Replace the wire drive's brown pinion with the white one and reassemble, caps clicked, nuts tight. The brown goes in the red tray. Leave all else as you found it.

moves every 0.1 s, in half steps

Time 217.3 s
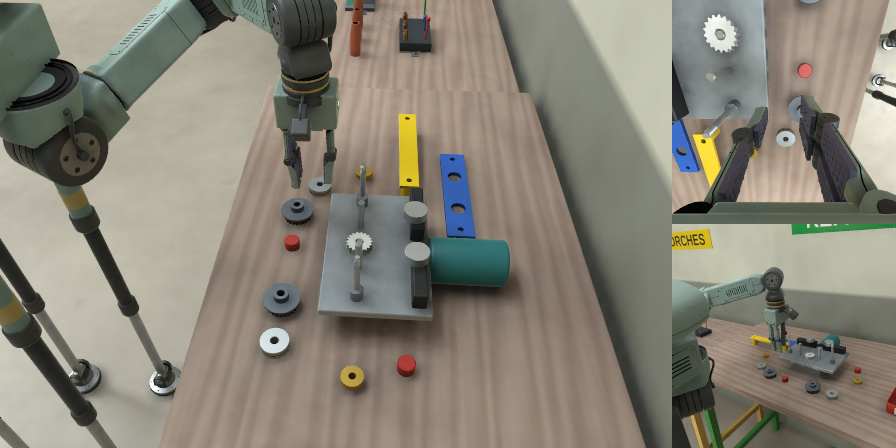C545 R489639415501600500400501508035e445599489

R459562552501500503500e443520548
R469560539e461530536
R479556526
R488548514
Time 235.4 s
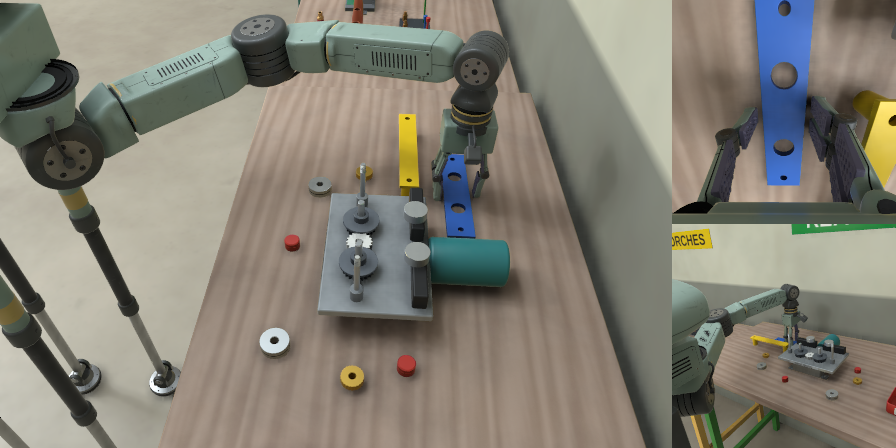C545 R554666435500600500400500508056e470616467

R500502500
hold
hold
R500492500
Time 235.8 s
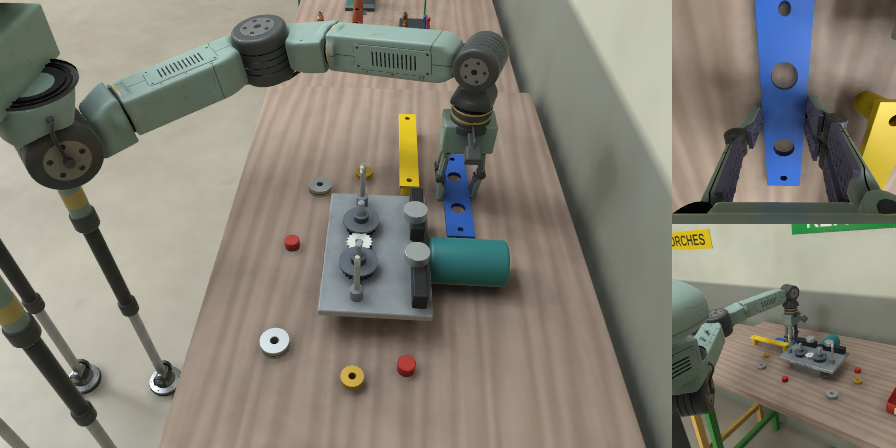C545 R554666435500600500400500508046e470616467

R500482500500500500495
R500464500
R498448499
R492432492
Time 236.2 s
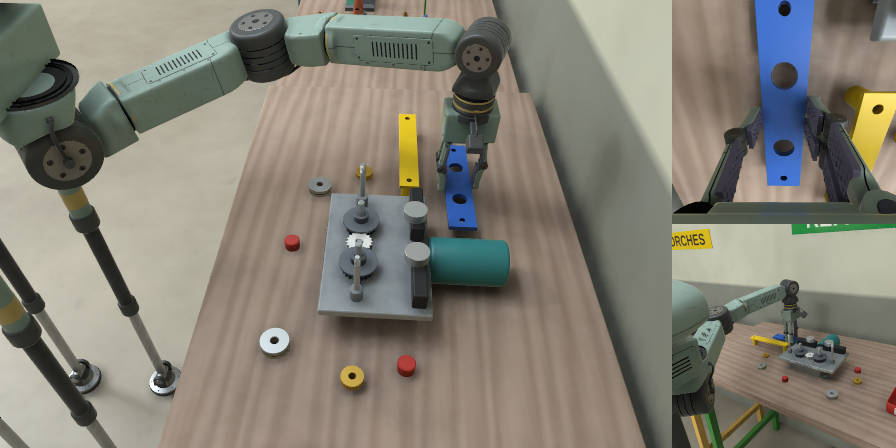C545 R554659435500600500400500508046e470613466

R485420483
R473416471
R460416462
R451428456
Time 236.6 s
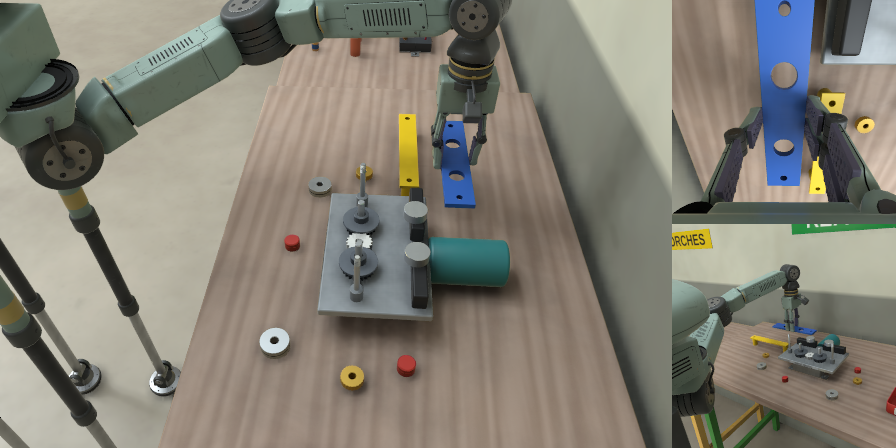C545 R548641430501600500400501508046e468603465

R444436447
R438446440
R434454436
R431466432
